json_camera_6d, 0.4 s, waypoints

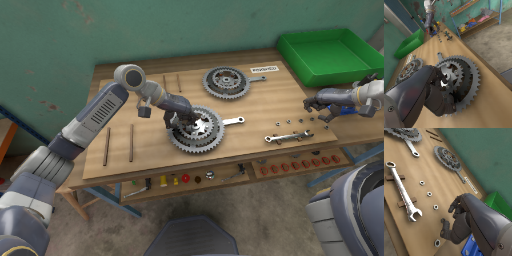R 443 -46 641, 0 56 83, -63 -64 43, 13, tips 18 27 107, 17 67 108, 6 43 74, -10 40 66, -21 39 60. L -34 -5 611, 7 66 75, -98 18 -7, 19, tips 17 -23 107, 17 -70 108, 6 -44 70, -10 -41 62, -21 -40 56. Base. Camera 537, 0 -56 -83
{"right": {"position": [0.443, -0.046, 0.641], "rotation": [-0.773, 0.524, -0.357, -0.634, -0.640, 0.433], "gripper": 0.013, "thumb": [0.018, 0.027, 0.107], "index": [0.017, 0.067, 0.108], "middle": [0.006, 0.043, 0.074], "ring": [-0.010, 0.040, 0.066], "little": [-0.021, 0.039, 0.060]}, "left": {"position": [-0.034, -0.005, 0.611], "rotation": [0.184, 0.731, -0.657, -0.980, 0.184, -0.071], "gripper": 0.019, "thumb": [0.017, -0.023, 0.107], "index": [0.017, -0.070, 0.108], "middle": [0.006, -0.044, 0.070], "ring": [-0.010, -0.041, 0.062], "little": [-0.021, -0.040, 0.056]}, "base": [0.000, 0.000, 0.000]}

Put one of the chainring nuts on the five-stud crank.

{"right": {"position": [0.443, -0.046, 0.641], "rotation": [-0.806, 0.491, -0.330, -0.592, -0.672, 0.446], "gripper": 0.013, "thumb": [0.018, 0.028, 0.106], "index": [0.018, 0.067, 0.108], "middle": [0.006, 0.043, 0.074], "ring": [-0.010, 0.040, 0.066], "little": [-0.022, 0.039, 0.060]}, "left": {"position": [-0.034, -0.006, 0.609], "rotation": [0.184, 0.731, -0.657, -0.980, 0.184, -0.071], "gripper": 0.019, "thumb": [0.017, -0.023, 0.106], "index": [0.017, -0.071, 0.108], "middle": [0.006, -0.044, 0.074], "ring": [-0.010, -0.041, 0.065], "little": [-0.022, -0.040, 0.059]}, "base": [0.000, 0.000, 0.000]}
